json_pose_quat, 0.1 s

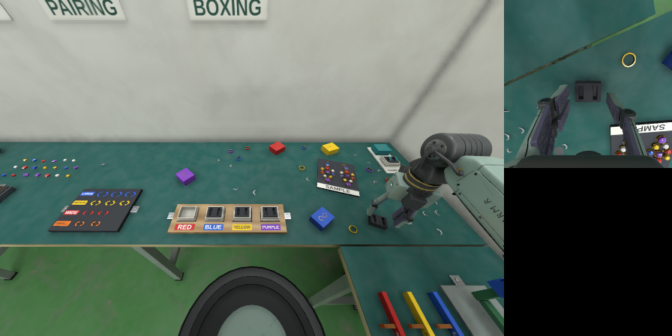R 496 -399 49, -1 0 -100, 40 92 0, 59. Base. Head 0 45. Camera 237 0 506, 71 0 -71, 0 -100 0
{"arm": {"position": [0.496, -0.399, 0.049], "rotation": [0.004, -0.203, -0.979, 0.000], "gripper": 0.059}, "base": [0.000, 0.000, 0.000], "head": [-0.002, 0.785]}

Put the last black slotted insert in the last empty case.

{"arm": {"position": [0.495, -0.399, 0.039], "rotation": [0.003, -0.203, -0.979, 0.001]}}
